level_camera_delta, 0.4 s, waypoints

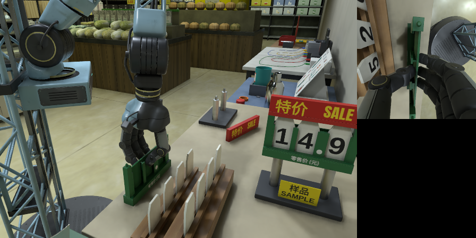R -88 380 603, -8 100 5, -89 -9 44, 0, tips 0 -13 175, 30 8 177, 0 8 177, -30 8 178. Camera 466, 0 40 92, 100 0 0

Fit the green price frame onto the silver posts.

R507446513500473500500t500526486i500486493m500487494r500486494
